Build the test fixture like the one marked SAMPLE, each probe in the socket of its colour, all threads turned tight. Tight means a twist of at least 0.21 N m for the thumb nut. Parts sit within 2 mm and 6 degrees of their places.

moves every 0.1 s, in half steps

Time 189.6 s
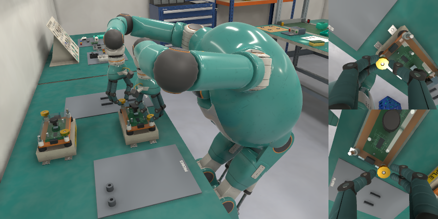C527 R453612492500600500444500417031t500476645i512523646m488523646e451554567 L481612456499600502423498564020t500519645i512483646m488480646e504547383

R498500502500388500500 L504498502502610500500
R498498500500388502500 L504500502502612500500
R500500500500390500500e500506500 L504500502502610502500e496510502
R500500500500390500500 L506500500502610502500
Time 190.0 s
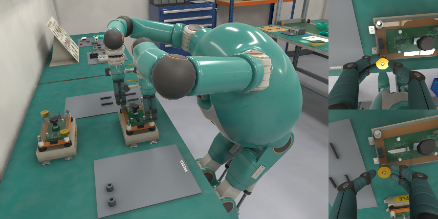C527 R452612492500600500524500403031t500476645i512523646m488523646e451556567 L481612457500600502495498600020t500519645i512483646m488480646e502550383

R498500500500390500500 L506500500502610500500
R500500500500390500500 L506500498500610500500
R500500498500390502500e498506498 L506500498500610500500e494510498
R500500498500390502500 L506500498502608500500
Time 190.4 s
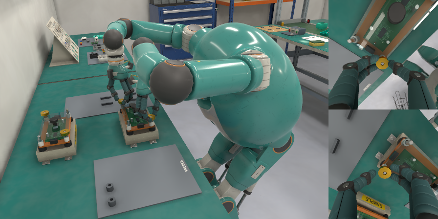C527 R452612492500600500588500453031t500476645i512523646m488523646e450559567 L481612457501600500570499571020t500519645i512483646m488480647e501553384

R500498498500390500500 L504500496502608500500
R500500498500390500500e500504498 L504500496502610500500e496508500
R500500498500390500500 L504500496500612500500
R502500498500390500500 L502500494500610502500
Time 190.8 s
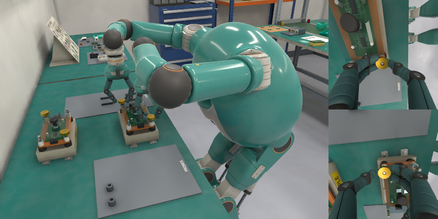C527 R452612492500600500595500532031t500476645i512523646m488523646e450560566 L482612457501600499600499497020t500519645i512483646m488480647e500556384

R502502498500390500500 L502500494502608500500
R502500498500390502500 L502500494502610500500e500512498
R502500498500390502500t500504500i500495500m500496500e500502498 L500500494500610500500t500495498i500504499m500504499
R502498498500390500500 L500500496500610502500t500501500i500501500m500501500
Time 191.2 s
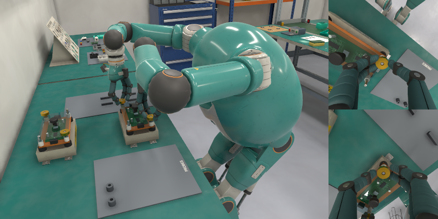C527 R452612491500600500540500592027t500477645i512521646m488522646e450562566 L482611456500600498566499425021t500519645i512482647m488479647e500559384

R500498498500414500500t500504500 L500500496500586502500t500502500i500499500m500499500
R500502500500458500500t500504500i500495500m500496500 L500500496500540500500t500503500i500497500m500497500
Rt500499500i500495500m500500501 Lt500504500i500497500m500496500
Rt500502499i500498499m500499500
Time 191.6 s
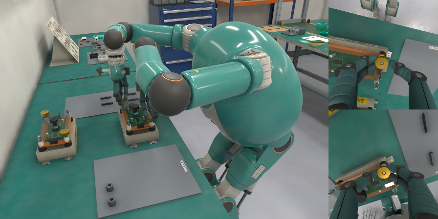C527 R452612491500600500512500599024t500478645i512518647m488520647e450563566 L482612456500600498542499409028t500523646i512479647m488476647e500560384

Rt500506498i500496498m500497499 L500500500500500500500i500498499m500499500
Rt500509497i500496498m500495498 Lm500501500
Rt500506498i500497499m500497499 Lt500501500
R500500500500524500500t500512496i500492497m500492497 L500500500500476500500i500499500
R500500502500566500500t500519492i500486494m500487495 L500500502498432498500
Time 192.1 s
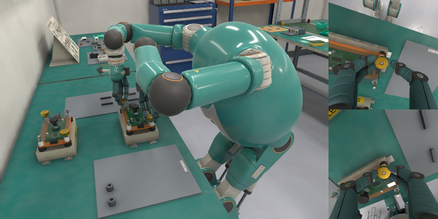C527 R452612491500600500526500597021t500480645i512517646m488519646e450563566 L482612456500600498554499416031t500524646i512477646m488476647e500560384

R500500502500596500500t500522491i500484494m500484494e500490502 L500500502498400498500e500488502
R500500502500604500500t500522490i500484494m500483494 L502500502498392500500
R500498502500604500500i500485494 L502498500498392500500
R500500500500604500500t500523489i500484494m500482493 L500498502498390500500e504484498
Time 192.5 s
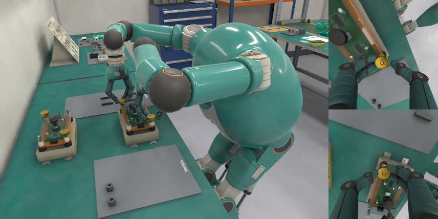C527 R452612492500600500586500551019t500481644i512516645m488519646e450562566 L482611456501600499598499481031t500525646i512477646m488477647e500558384

R500500500500606500500 L500500502500390498500
R500498500500606500500t500520491i500486495m500484494e502488504 L500500502500390498500e504484496
R500500500500606500500 L500500500498390498500
R498500500498606500500 L498500500498390500500
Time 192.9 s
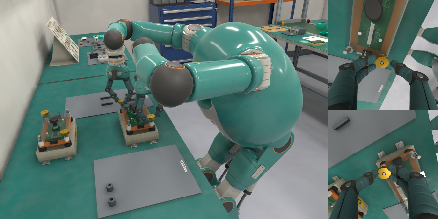C527 R452612492500600501597500474019t500482644i512516646m488519646e450560566 L482611457502600500580498560031t500525646i512477646m488477647e501555384

R498498500498606500500t500523489i500483493m500481493e502488504 L498500500498390500500e506484498
R498500500500604500500t500526487i500481491m500479491 L498500500498392498500
R498500500500606500500t500528485i500478490m500476490 L498500500498392498500
R498498500500606500500e502488502 L498500500498392498500e504484502
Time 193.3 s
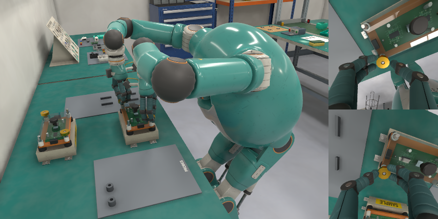C527 R453612492501600500550500413018t500482644i512516646m488519646e450558567 L482612457501600501512499599031t500525646i512477646m488477647e502552383

R498498500500606500500 L498500500498390500500
R498498500500606500500 L498500500498390500500
R498498500500604500500e502488502 L498500500498392498500e504486500
R496498500500604500500 L500500500500392498500
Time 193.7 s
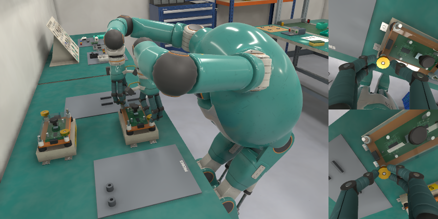C527 R453612492501600500474500403018t500482644i512516646m488519646e451556567 L481611457500600502435499576031t500525646i512477646m488477647e503548383

R496498500500606500500 L500500498498390500500e506484500
R496498502500608500500 L500500498498390498500
R496498502500606500500e504484500 L498500500498392498500e504478504
R496498502502606500500 L498502500498390498500
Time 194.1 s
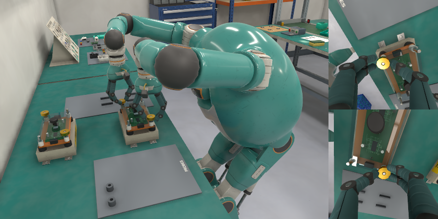C527 R453612491500600499413500450018t500482644i512516645m488519646e451553567 L481611456498600501400498505031t500525646i512477646m488477647e504545384

R498498502502608500500 L500500500498390498500
R498500502500608500500 L502500500498390498500
R498500504500582500500i500481491m500475489 L502500500498390498500e502482508
R498500506502542500500 L502500500498390498500
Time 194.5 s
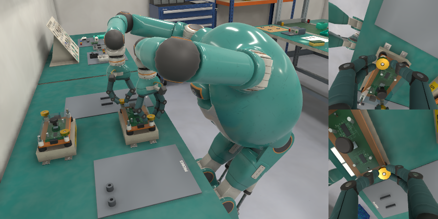C527 R453612491500600499401500514017t500482644i512514645m488519646e452552567 L481612456498600500429499430031t500525646i512477646m488477647e505541385

L500500500498390500500t500495500i500504500m500506500
L500500500498390500500
L500500502498416498500t500495500i500504500m500506500e502482506
L500498502500458498500t500495500i500504500m500501499
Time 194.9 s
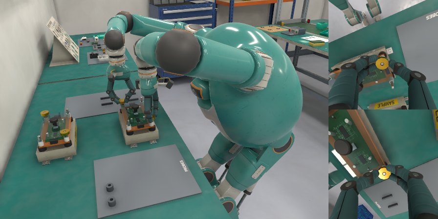C527 R453612491500600500401500515017t500482644i512514645m488519646e451552566 L481612456499600498489498401023t500520646i512481646m488479648e505538386

Lt500497500i500504500
Lt500493498i500504499m500508498
L500500500t500483492i500512495m500518494
R498500506500514500500 Lt500477489i500517493m500521492
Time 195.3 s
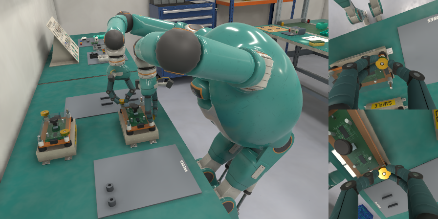C527 R453612491500600500401500516017t500482644i512514645m488519646e451552566 L481612456499600499491499400019t500518645i512482646m488481647e505538386

R498500506500536500500e504488504
R498500506500552500500 Li500517494m500520493
R498498506502558500500
R498500506502546500500 Lt500477489i500518493m500521492
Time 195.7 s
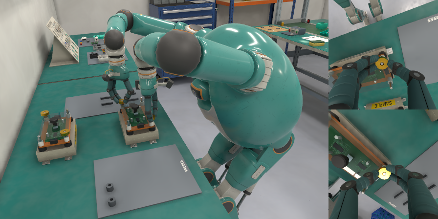C527 R453612491500600500413500549017t500482644i512514645m488519646e452550566 L481612456499600499491499400018t500517645i512483646m488481647e505538386

R500500506502524500500 Lt500474486i500520491m500524490
Lt500478490i500517494m500520493
hold
hold
Rt500514494i500491496m500486495 L500498502500546502500i500517493
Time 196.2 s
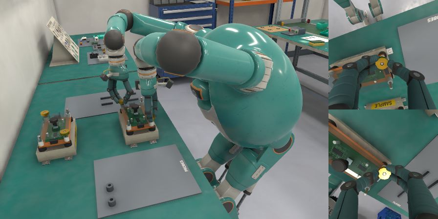C527 R453612491500600500416500554017t500482644i512514645m488519646e452550566 L481612456499600499491499400018t500517645i512483646m488481647e505538386

R500498508t500499500i500499500m500499500 L500500502500592502500e496510496
Rt500499500i500501500m500501500 L500500502500608502500
R502498506500502500500t500498500i500502500m500503500 L500500502502608502500
R502500504t500498500i500504500m500504500 L500500502502608500500e498516494
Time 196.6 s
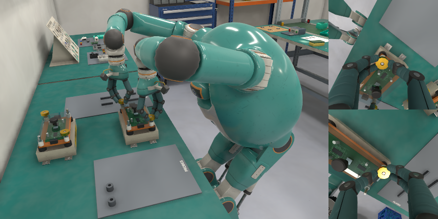C527 R452612491500600500416500555023t500479645i512516646m488521646e452549566 L481612456498600500426499433018t500518645i512483646m488482647e505542385

R502496504t500495500i500509500m500506500 L500500502500610502500t500475487i500518492m500521491
R500472506t500493500i500511500 L502498502502610502500t500472485i500520491m500524490
R500446510t500495500 L502498502502610502500t500469483i500523490m500526489e498516496
R499434532t500498501i500504501 L502500502502610502500
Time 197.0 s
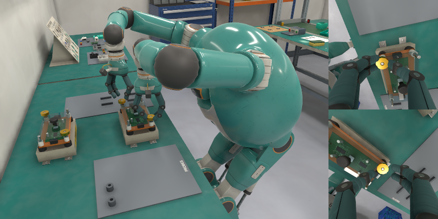C527 R452606492500600500416500555037t500473645i512526646m488526646e453546568 L481612456498600501400498508018t500517645i512484646m488482647e504545384

R497434560 L502500502502610502500e496514500
R494448582 L504498502500610500500i500522490
R492464590i500499500 L504498502500608502500
R494476582 L504500500502610502500e498510500
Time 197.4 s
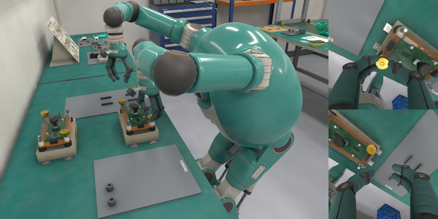C527 R451595509500600500416500555038t500472646i512528647m488527646e460543583 L481612457500600502438499579018t500518645i512484646m488482647e503549383

R497482560 L504500500502610500500
R500490534 L504498500502610500500
L506498498502608500500
L506500498502608502500e498512498
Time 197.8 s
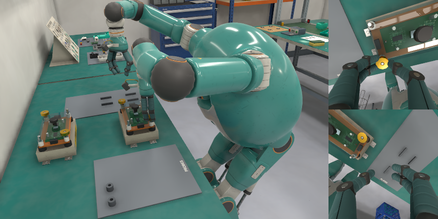C527 R451592517500600500416500555037t500472646i512527647m488527646e464543591 L481612457501600501515499599018t500518645i512484646m488482647e502552383

R500500498 L504500498502610502500
L504498496502610500500
L504500496502610500500e498510500
L504500496502610500500
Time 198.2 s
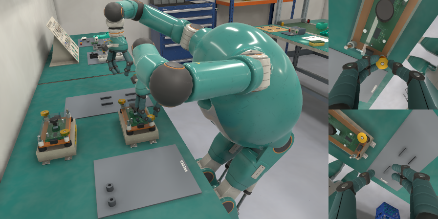C527 R451592517500600500416500555037t500472646i512527647m488527646e464543591 L482612457502600500583499556018t500518645i512484646m488482647e501555384

L504498496502610500500
L502500496502610500500e498514498
L502500496500602502500
L502500496500566500500
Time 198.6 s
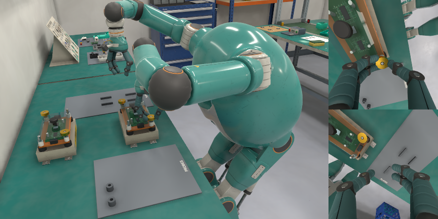C527 R451592517500600500416500555037t500472646i512527647m488527646e464542590 L482612456501600499598499481018t500517645i512483646m488482647e500557384

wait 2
L500500500500502500500i500525489m500524490
Lt500476488i500519492m500518493
L500498500t500491497i500507498m500506498
Lt500501500i500499500m500499500
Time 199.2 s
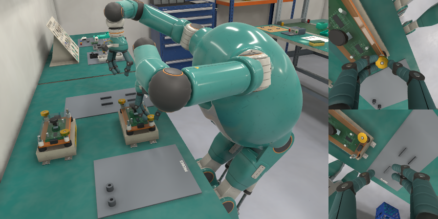C527 R451592517500600500416500555037t500472646i512527647m488527646e464542590 L482612456501600498596499471019t500518645i512481646m488482647e500558384

L500498500t500502500i500498500m500498500
L502494500t500503500i500497500m500497500
L502472498t500503500i500497500m500497500
L504446492t500508500i500492500m500493499
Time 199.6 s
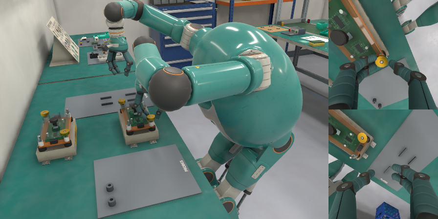C527 R451592517500600500416500555037t500472646i512527647m488527646e464542590 L482609456501600499595498470026t500521646i512478646m488478647e500557384

L513434471i500494500
L528436447i500497500m500496500e554462459
L539450428e576468444
L542464422
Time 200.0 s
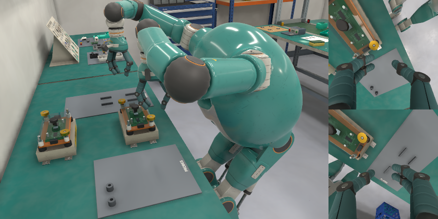C527 R451593517500600500416500555037t500472646i512527647m488527646e464543590 L487596446501600499595499470039t500528646i512473647m488473647e511549376

L537476430
L529482445
L517490469
hold
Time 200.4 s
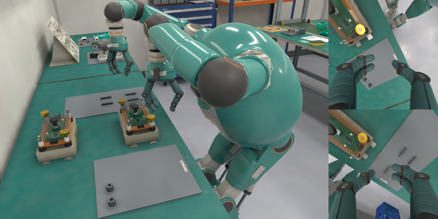C527 R451592517500600500416500555037t500472646i512527647m488527646e464543590 L494592434501600499595499470039t500528646i512473647m488473647e525548367

hold
hold
hold
hold
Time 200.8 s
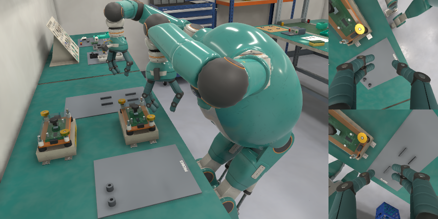C527 R451592517500600500416500555037t500472646i512527647m488527646e464543590 L494592434501600499595498470039t500528646i512473647m488473647e525548367

hold
hold
hold
hold
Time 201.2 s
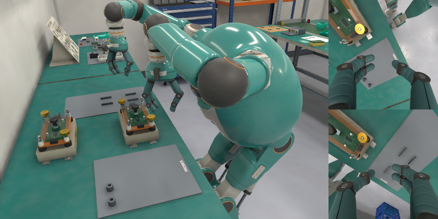C527 R451592517500600500416500555037t500472646i512527647m488527646e464543590 L494592434501600499595498470039t500528646i512473647m488473647e525548367

hold
hold
hold
hold
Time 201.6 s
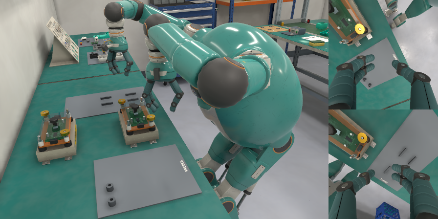C527 R451592517500600500416500555037t500472646i512527647m488527646e464543590 L494592434501600499595498470039t500528646i512473647m488473647e525548367

done
